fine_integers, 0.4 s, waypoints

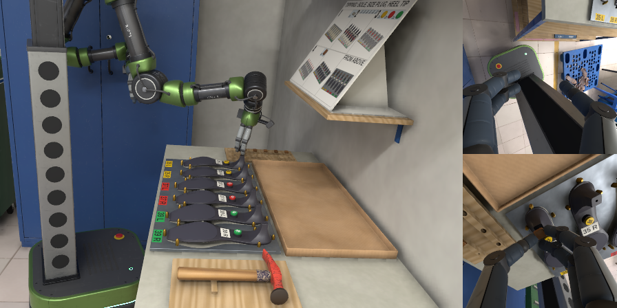R 468 -419 878, -19 1 -98, -65 -75 12, 3, tips 0 -11 145, 12 14 147, -12 4 145. L 197 26 961, -3 -42 -91, -43 -81 39, 58, tips 0 39 146, 12 -37 147, -12 -37 147. Base. Camera -158 -1576 1321, 43 84 -33, 90 -42 9
46821,-41855,87773,28762,-10833,-2816,329,0,-1146,14505,1152,1367,14740,-1152,420,14463,19687,2645,96148,26403,-6019,941,5844,0,3858,14579,1151,-3697,14690,-1152,-3696,14658,0,0,0

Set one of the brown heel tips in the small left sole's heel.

46818,-41896,87443,28761,-10834,-2808,0,0,-746,14405,1151,389,14358,-1151,465,14513,19674,2653,96150,26414,-6022,941,5826,0,3851,14584,1151,-3754,14692,-1151,-3654,14653,7,13,2
